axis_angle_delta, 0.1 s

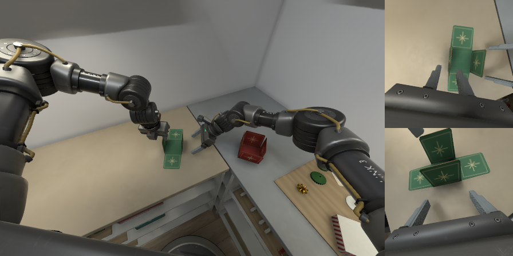R 577 69 832, -10 66 -74, 99 13 -1, 96. L 533 218 907, 30 -2 -96, -1 -100 2, 37. Base. Camera 129 11 1422, 68 10 -73, 14 -99 0

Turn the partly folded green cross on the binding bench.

right position: 0.0 0.0 0.0
left position: -0.2 -0.4 -2.3; rotation: 0.08 0.33 0.94 8.0
